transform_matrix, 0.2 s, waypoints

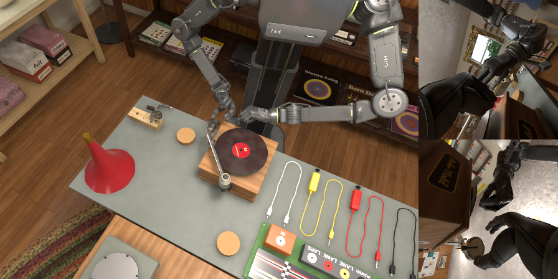R 322 -205 160, 95 -32 6, 23 79 56, 54, tips 12 6 104, 19 72 105, 5 73 105, -8 34 55, -18 32 49. L 317 -124 141, 29 -64 -71, 20 77 -61, 0, tips 13 -38 102, 21 -42 105, 4 -41 105, -8 -35 51, -18 -34 46. Base. Camera 934 -159 989, -52 -7 -85, -18 98 3
right matrix: 0.228 0.232 0.946 0.322 0.516 0.795 -0.319 -0.205 -0.825 0.561 0.061 0.160; gripper: 0.054; thumb: 0.012 0.006 0.104; index: 0.019 0.072 0.105; middle: 0.005 0.073 0.105; ring: -0.008 0.034 0.055; little: -0.018 0.032 0.049
left matrix: -0.936 0.196 0.294 0.317 -0.041 0.766 -0.641 -0.124 -0.351 -0.612 -0.709 0.141; gripper: 0.000; thumb: 0.013 -0.038 0.102; index: 0.021 -0.042 0.105; middle: 0.004 -0.041 0.105; ring: -0.008 -0.035 0.051; little: -0.018 -0.034 0.046
base: 0.000 0.000 0.000

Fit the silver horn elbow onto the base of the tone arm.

right matrix: 0.230 0.231 0.946 0.312 0.516 0.795 -0.319 -0.202 -0.825 0.561 0.063 0.160; middle: 0.006 0.073 0.105; little: -0.018 0.032 0.050
left matrix: -0.936 0.196 0.293 0.317 -0.040 0.767 -0.641 -0.124 -0.350 -0.611 -0.710 0.141; thumb: 0.013 -0.039 0.103; index: 0.020 -0.041 0.105; middle: 0.004 -0.041 0.104
